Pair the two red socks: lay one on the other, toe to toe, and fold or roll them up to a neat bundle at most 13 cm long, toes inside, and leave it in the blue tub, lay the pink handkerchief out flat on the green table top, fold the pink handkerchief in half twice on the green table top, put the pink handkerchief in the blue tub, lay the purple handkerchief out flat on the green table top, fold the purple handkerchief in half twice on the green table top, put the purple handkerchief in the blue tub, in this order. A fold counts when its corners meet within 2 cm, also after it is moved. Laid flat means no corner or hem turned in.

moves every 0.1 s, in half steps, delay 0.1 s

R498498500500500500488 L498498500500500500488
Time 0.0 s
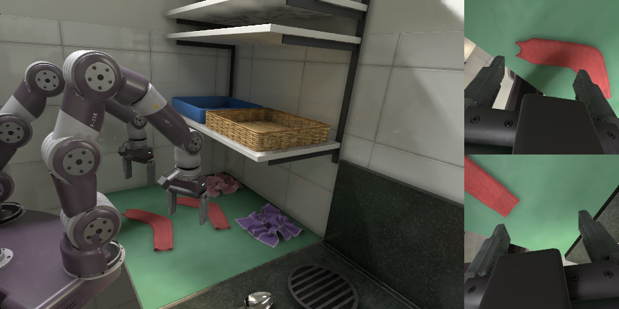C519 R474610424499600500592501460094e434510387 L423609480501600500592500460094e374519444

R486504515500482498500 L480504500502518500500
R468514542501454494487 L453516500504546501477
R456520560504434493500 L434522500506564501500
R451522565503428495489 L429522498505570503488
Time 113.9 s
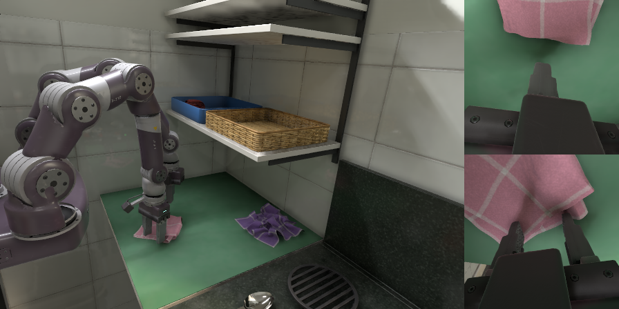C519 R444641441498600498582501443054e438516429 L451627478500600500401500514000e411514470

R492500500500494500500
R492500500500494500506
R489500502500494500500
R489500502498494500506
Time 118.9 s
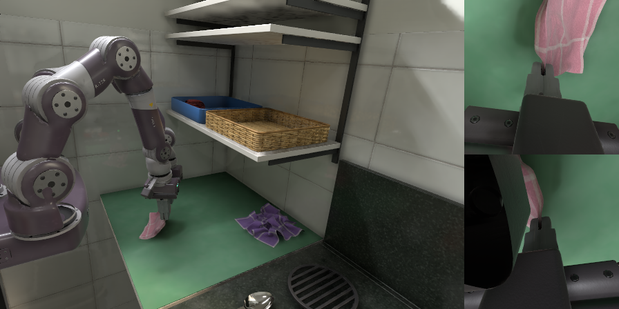C519 R453619443511599509599489504002e429497412 L452618467512599494401512496004e400504465

R506412530506454475500 L467412517507452477500
R507410534505448477500 L467410521507448477500
R508408537505446477500 L466408525507446477500
R507414534507450477500 L468414524509448479500
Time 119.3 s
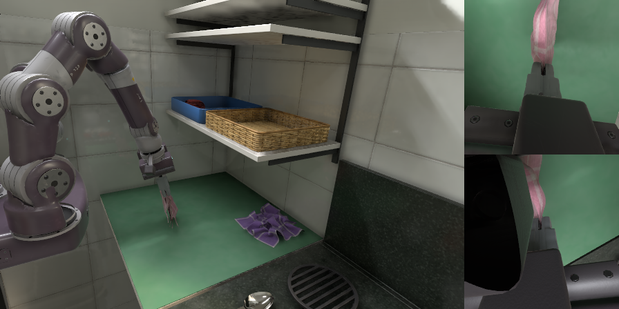C519 R454600450523595519588471537002e419489401 L445599471530595506412530463004e379492461

R505444522505468485500 L480444514507466489500
L490480506
R504498499
Re500502500 L502502502e508494502
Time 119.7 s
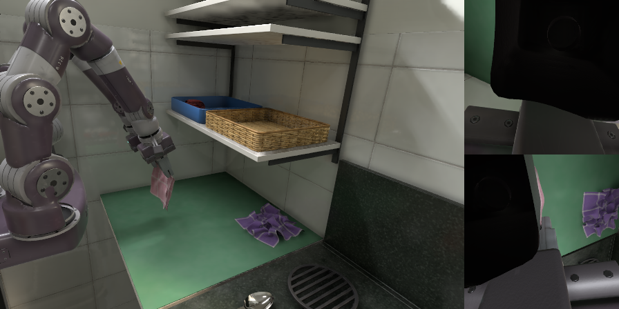C519 R455590454527592527576462552002e416487397 L441589474536592515424538448004e371490459

hold
L498500500500500500500
hold
hold
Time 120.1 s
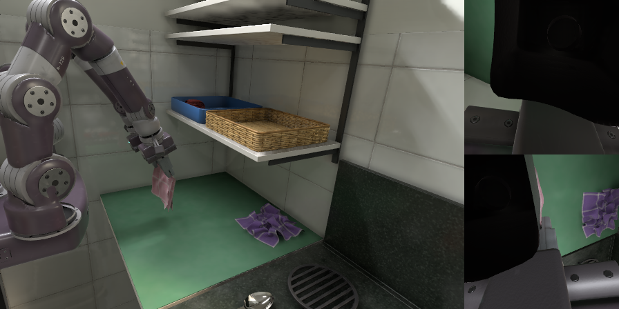C519 R455590454527592527576462552002e416487397 L442590474536592515424538448004e371489460

L498500502
hold
hold
hold
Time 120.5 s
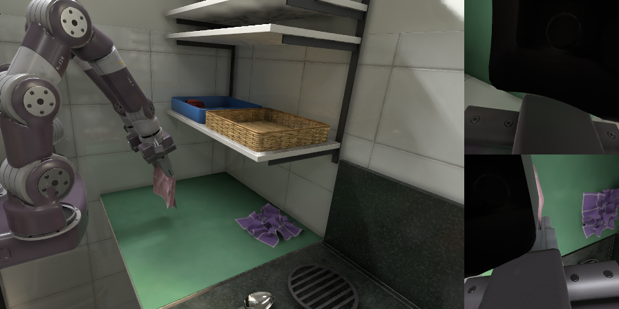C519 R455590454527592527576462552002e416487397 L441590474536592515424538448004e371489460

hold
hold
hold
hold
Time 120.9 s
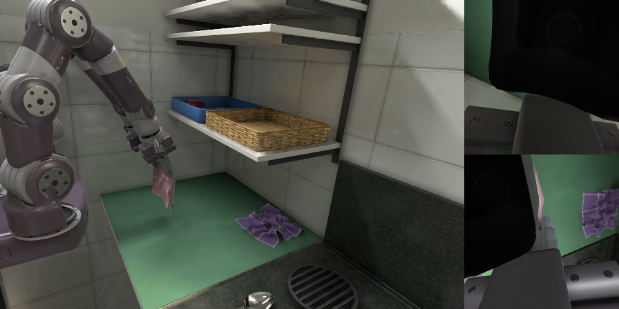C519 R455590454527592527576462552002e416487397 L441590474536592515424538448004e371489460

hold
hold
hold
hold
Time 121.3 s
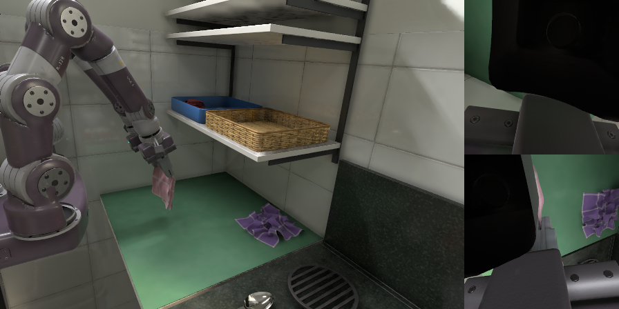C519 R455590454527592527576462552002e416487397 L441590474536592515424538448004e371489460

hold
hold
hold
hold
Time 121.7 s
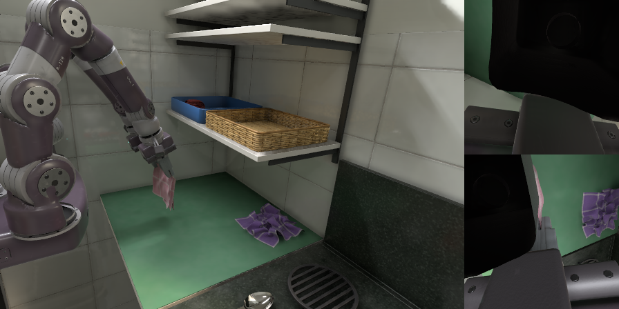C519 R455590454527592527576462552002e416487397 L441590474536592515424538448004e371489460

hold
R489466520503502495500 L487464524505500497500e471482500
R478428542506502491500 L475426546508500492500
R469410555507502489500 L469410557508500490500
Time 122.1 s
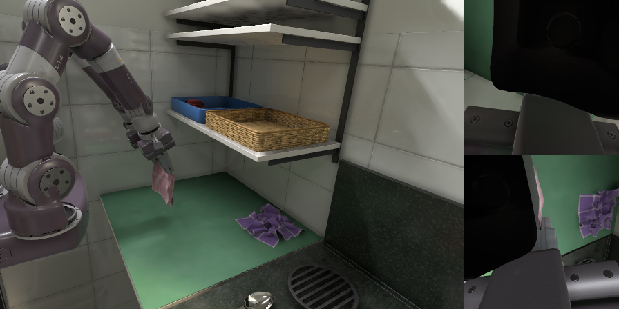C519 R453583459530591530575458551002e414485395 L440582478539591517425542449004e365486459

R467410554507502487500 L467412558508500490500
R476410554507502487500 L475410556508500490500
R482412551509500488500 L482410553510500490500
R491410549509500488500 L490410553511500488500
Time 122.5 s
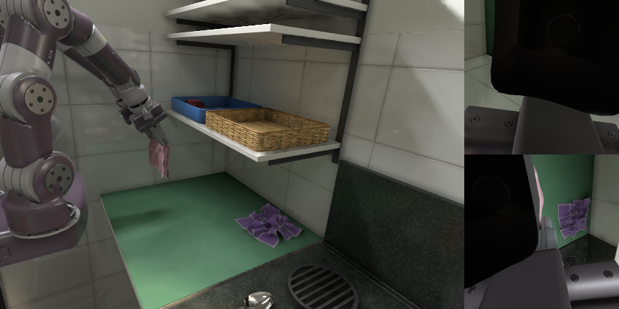C519 R447564470538586534571449549002e410483391 L434563490546586522429551452004e350483456

R497404549512502484500 L497406552512498484500
R506400546512502482500 L503402550514498485500
R513400544513502480500 L511400550514498483500
R523406542513502480500 L522406548515498481500
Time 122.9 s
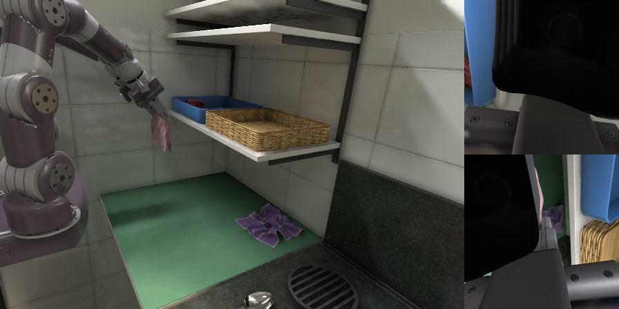C519 R448544480548578541564437544002e408482391 L434543500556578529436563456004e343482451

R533414544512502482500 L530416548514500483500
R547440545509502488500 L544442549509500488500
R559466546506502493500 L557466549
R572488547 L566488552502498498500
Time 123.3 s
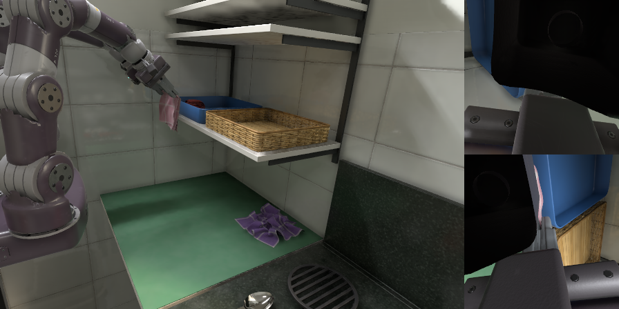C519 R456530490554571546558429540002e410483397 L442529510563570533442571460004e349481454

R578498546503502497500 L573498551504498499500
R578506544 L573506549
R574508543 L572508547
R571512540 L568512544
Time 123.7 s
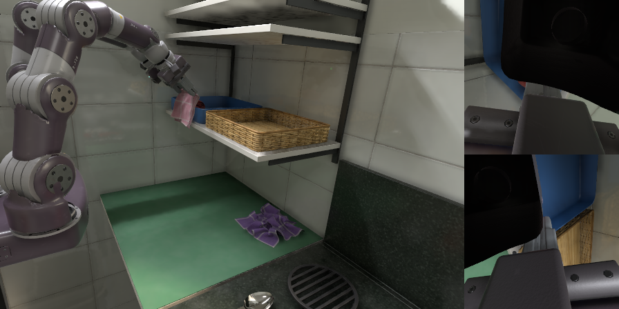C519 R471531501555570546558428539002e417487409 L458530521563570534442571461004e364481464

R567516538 L564516543
R562524534 L557524539
R557530531 L552530534
R551534528 L547536529
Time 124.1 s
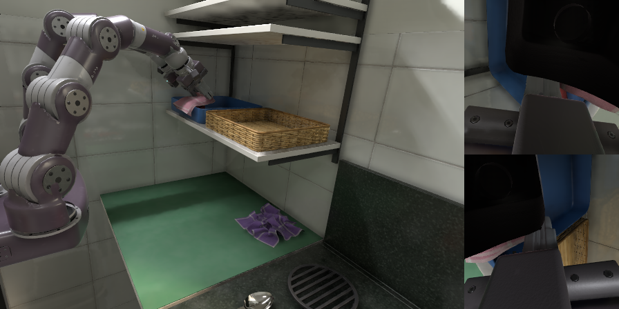C519 R484535509555569546558428539002e424494419 L470534529563570534442571461004e377485472

R548536525 L543538528500500498500
R548538525 L543536528
R548536525 L543536528
R544534522 L539534525
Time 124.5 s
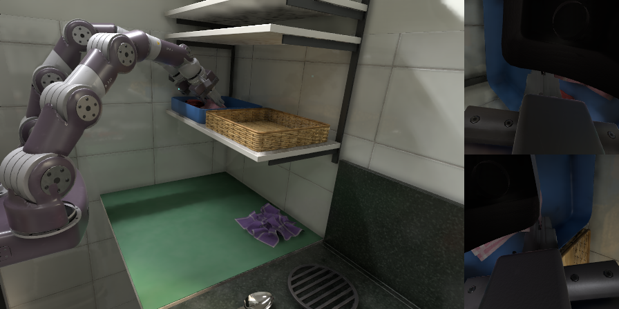C519 R493543516555569546558428539002e431502427 L480542536564570534442572461004e386490479

R541532519 L538534523
R539532517 L534532522
R536528514500502500510 L531528519502498500506
R526516510500502500508 L522514513
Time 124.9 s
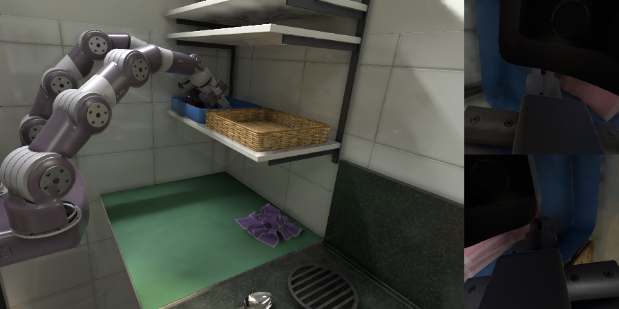C519 R501549521555569546558428539008e436510433 L487548541563570534442572461009e394496484

R513500505500500498512 L513500505500500498511
R506492501 L506490499500500498500
R504490499500500500512 L504492499500500500510
R508490502e511530513 L508490502
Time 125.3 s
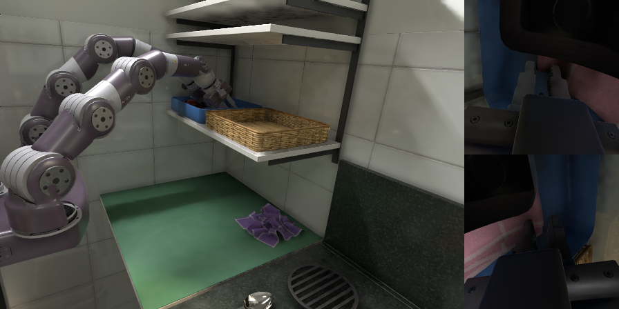C519 R503548522556569546557428539030e438513435 L489547542564569534443572461030e395497485

R510490502502500498500 L509492504
R511484505505500495500 L509484504505500495500
R506472501507500489500 L506472501508500490500
R479458485507500489500 L481458484507500487500
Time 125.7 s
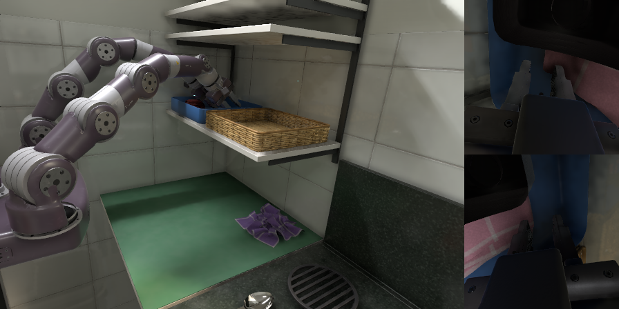C519 R506545524558566548555425537030e438515435 L491544544566566536445575463030e396498485

R452446467506500491507 L454446465506500491507
R433440450505500495500 L432442454505500495500
R426444445503500497507 L423444452502500498508
R427450441500500500500 L420448454
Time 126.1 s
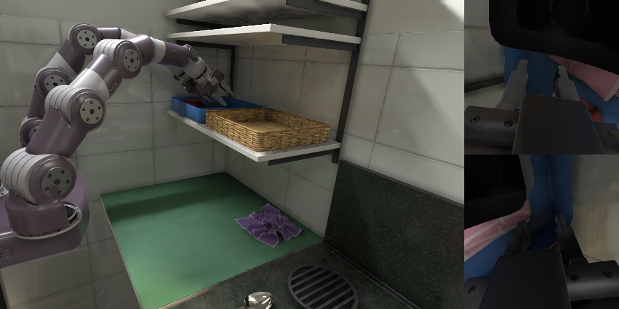C519 R494533515561561550551421534044e428499423 L479533536569561538449579466045e382489476

R427454441497502503508 L418452453498500502507
R426452438 L416452453497500503500
R424452436497500503508 L415450450497500503508
R422450436497500503500 L413450450497500503500
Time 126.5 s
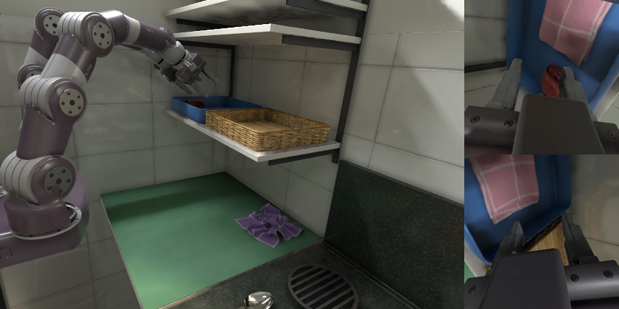C519 R478524502561562549552422535060e418488409 L462523526569562538449578465060e365483465

R427454441 L418454453
R455472461 L449470470499500504500
R485490486 L482488488
R502500500 L502500500
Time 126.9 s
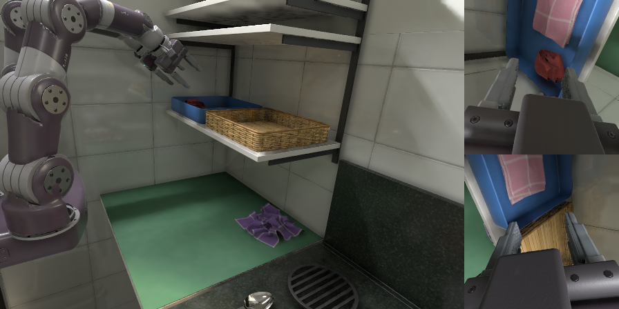C519 R468517493560563549552422535060e413485400 L450516520568563538448577465060e356481458

hold
R500500500500500502500
hold
R497496495 L495496495
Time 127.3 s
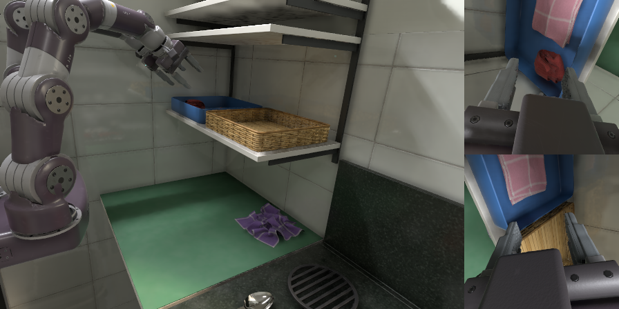C519 R468518494560564549553423536060e413485400 L451517520567564537447577464060e356481458

L497496495
L499496496
hold
hold
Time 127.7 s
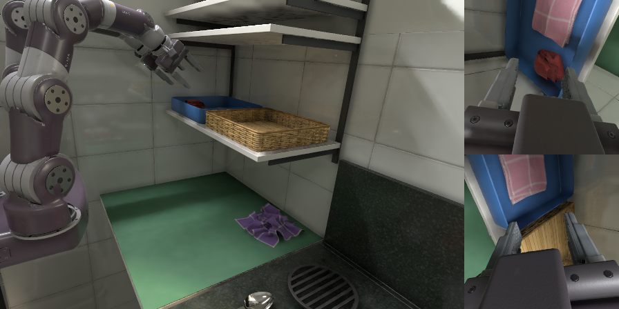C519 R468518494560564549553423536060e413485400 L450516520567564537447577464060e356481458

hold
R513528517492502507475
R526560539487504511460
R534576549484506515469
R533576546485506513480
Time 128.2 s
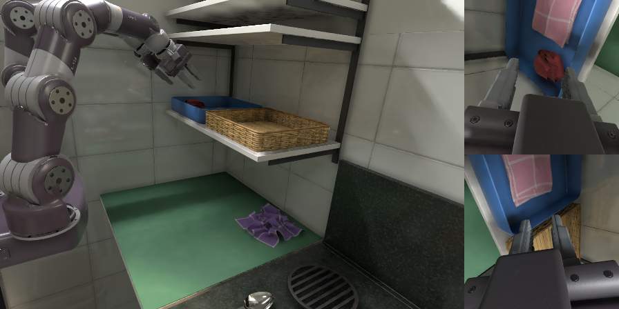C519 R472526499557570543558429539012e418490412 L450516520567564537447577464060e356481458

R526572539487504511500
R520568529492502507500
R513566517497500503500
R508562510
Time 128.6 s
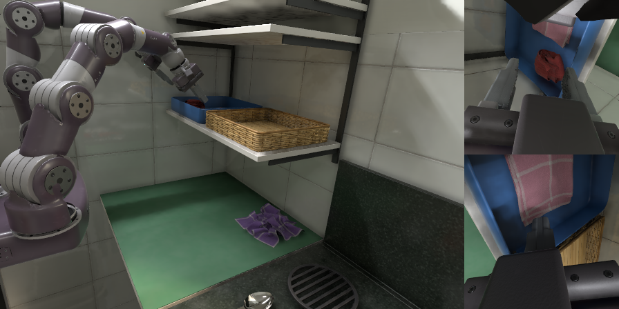C519 R477541508552578535564437544000e423497423 L451517520567564537447577464060e356481458

R503544503
R500526500
R498516498
R498512498
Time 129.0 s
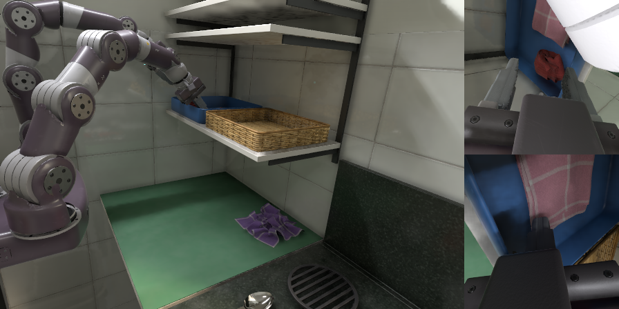C519 R478550509552578535564437543000e424499424 L450516520567564537447577464060e356481458

R498506498
hold
hold
hold
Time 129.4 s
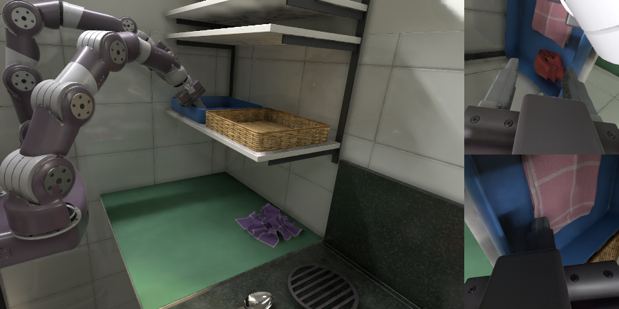C519 R478552509552578535564437544000e424499424 L450516520567564537447577464060e356481458

hold
hold
R499496496
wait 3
R501500496
R503502497
R504500493
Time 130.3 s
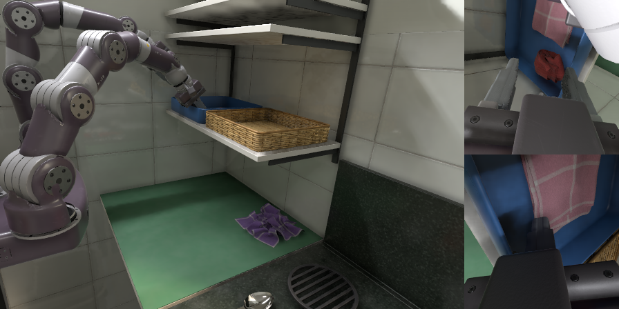C519 R478552509552578535564437543000e424499424 L450516520567564537447577464060e356481458

R505500487
R506498483
R506496481
R503482486
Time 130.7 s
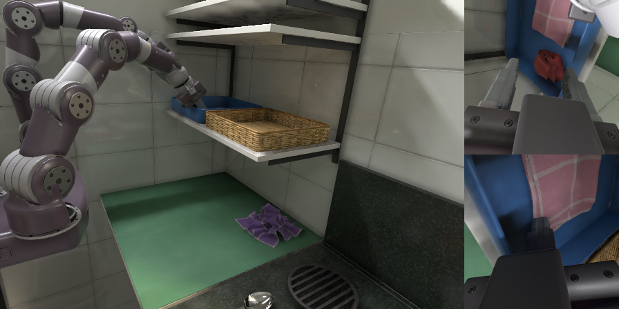C519 R480552507552578536564437543000e424497422 L450516520567564537447577464060e356481458

R498466491500500498519
R496446491503500495500
R498432489507502489540
R501424488509502486500
